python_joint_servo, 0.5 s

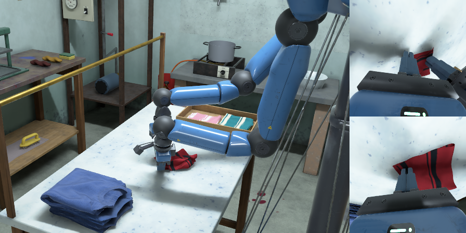R joints -35 34 53 7 -88 -95, 512 123 28, -8 9 -99, -76 -65 0, 5. L joints 12 1 97 24 -91 -156, 480 206 23, 19 -37 -91, 51 -75 42, 2. Torso joints 716. Base. Camera -33 1347 759, 35 -85 -39, -92 -40 5
right.servo_j([-0.617, 0.598, 0.928, 0.119, -1.535, -1.666])
right.gripper.move(0.005)
left.servo_j([0.203, 0.019, 1.692, 0.415, -1.582, -2.731])
left.gripper.move(0.002)
torso.move(0.716)
base.move(0.000, 0.000, 0.000)

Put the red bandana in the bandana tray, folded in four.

right.servo_j([-0.611, 0.513, 1.158, 0.102, -1.656, -1.431])
right.gripper.move(0.017)
left.servo_j([0.203, 0.018, 1.692, 0.416, -1.582, -2.732])
left.gripper.move(0.000)
base.move(0.000, 0.000, 0.001)
